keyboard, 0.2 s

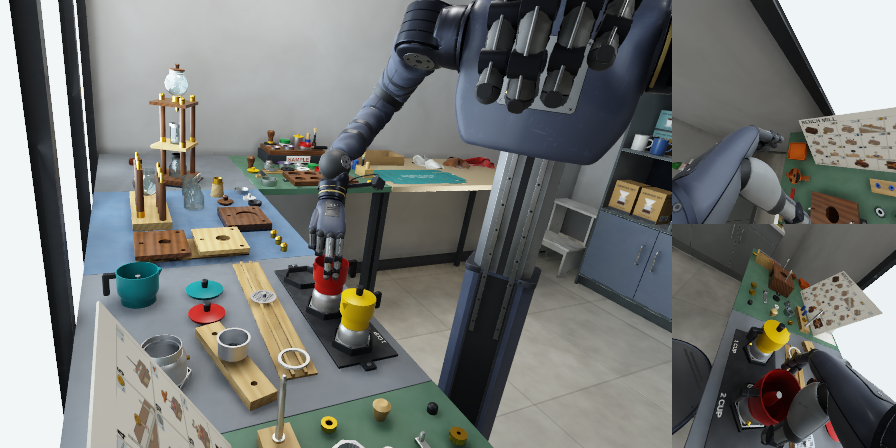R 38 417 875, 0 100 0, -1 0 -100, 85, tips 14 -3 124, 24 97 126, 6 97 125, -10 41 64, -22 40 57. L 119 1 299, 0 100 0, 50 0 87, 96, tips 15 12 123, 21 -106 124, 4 -106 125, -13 -107 122, -28 -104 102. Base. Camera 538, 4 35 94, 99 -11 0

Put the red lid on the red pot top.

R> d1 r16 little 0 -1 1
